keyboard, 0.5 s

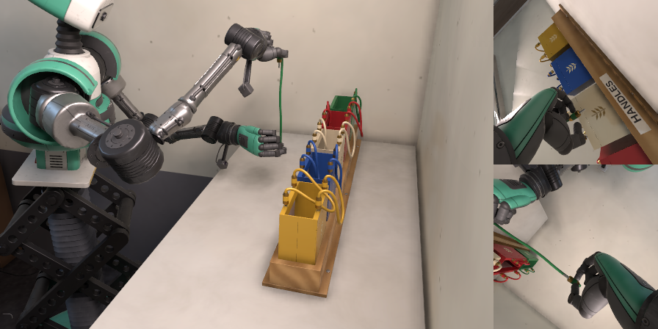R 87 243 1180, 81 18 56, -59 15 79, 0, tips 18 36 106, 19 56 108, 6 45 63, -10 43 56, -22 42 51. L 107 498 1193, 99 4 15, -15 3 99, 10, tips 17 -29 106, 17 -65 108, 7 -43 74, -10 -40 66, -22 -39 59. Base. Camera 641, 0 42 91, 100 1 0

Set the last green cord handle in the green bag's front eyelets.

L> a3 s2
